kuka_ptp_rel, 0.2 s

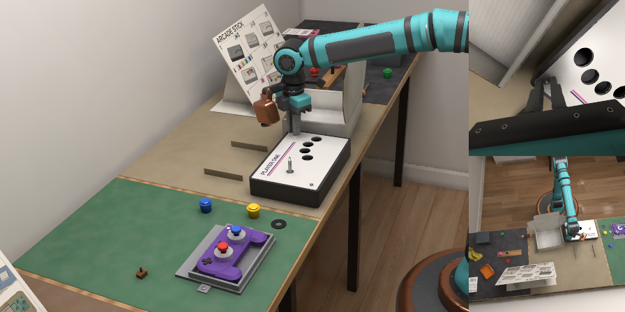R joints -19 -2 106 -1 75 -54, 601 188 920, 1 -1 -100, -96 28 -1, 14. Base. Camera -313 1335 1680, 62 -61 -49, -73 -68 -8

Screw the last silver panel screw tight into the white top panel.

PTP_REL {A1 0.17, A2 0.10, A3 -0.02, A4 0.35, A5 0.11, A6 -21.92}
